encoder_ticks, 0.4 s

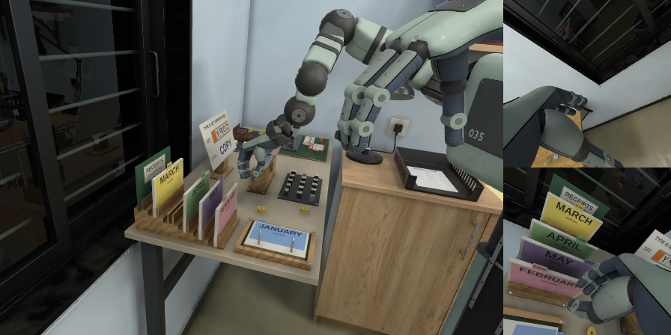R joints 116 33 49 110 65 23 35, 532 -228 981, 13 22 -97, 68 -73 -7, 18, tips 13 24 105, 18 54 106, 3 54 105, -10 55 102. L joints 155 44 55 108 70 -14 -30, 492 242 1245, 0 0 -100, -100 0 0, 81, tips 13 10 103, 18 -89 104, 3 -89 105, -11 -90 102. Torso joints 805. Base. Camera 661 472 1315, -17 -90 -40, -98 15 8
3365,2428,2611,3296,2786,2312,2443,18,13,24,105,18,54,106,3,54,105,-10,55,102,3806,2554,2678,3276,2847,1890,1706,81,13,10,103,18,-89,104,3,-89,105,-11,-90,102,805,0,0,2048

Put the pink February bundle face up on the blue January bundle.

3337,2352,2584,3251,2772,2415,2319,18,13,25,104,18,55,106,3,55,105,-10,54,102,3806,2555,2678,3277,2847,1891,1707,81,13,10,103,18,-89,104,3,-89,105,-11,-90,102,805,0,0,2048
